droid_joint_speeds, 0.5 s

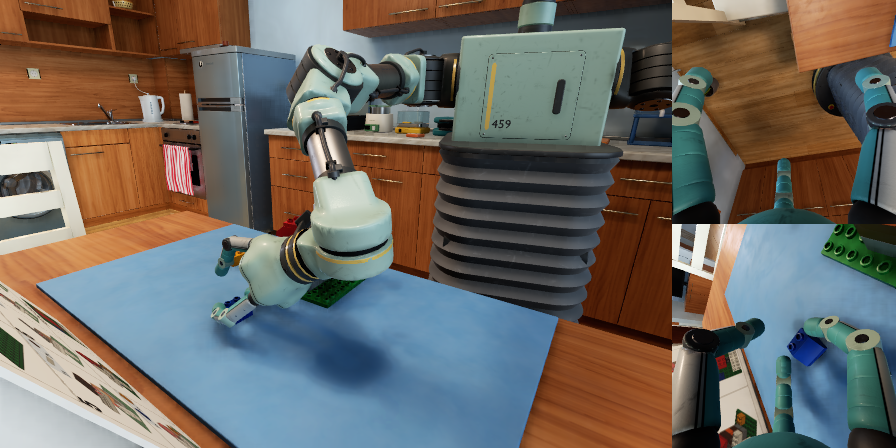R joints 90 19 -131 61 -148 130 101, 550 -394 799, -23 -82 -53, 14 51 -85, 46, tips 0 -31 146, 27 16 147, -27 15 146. L joints 112 50 -96 95 -118 124 -87, 496 301 1010, 0 0 -100, 0 -100 0, 142, tips 0 82 147, 71 -41 147, -71 -41 147. Torso joints 276. Base. Camera 945 -98 1050, -90 -32 -31, -34 94 0

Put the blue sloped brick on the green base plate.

[-0.04, -0.01, 0.01, -0.04, 0.00, -0.02, 0.01, 0.67, 0.000, 0.000, 0.000, 0.000, 0.000, 0.000, 0.000, 0.000, 0.000, 0.00, 0.00, 0.00, 0.00, 0.00, 0.00, 0.00, 0.00, 0.000, 0.000, 0.000, 0.000, 0.000, 0.000, 0.000, 0.000, 0.000, 0.000, 0.000, 0.000, 0.000]
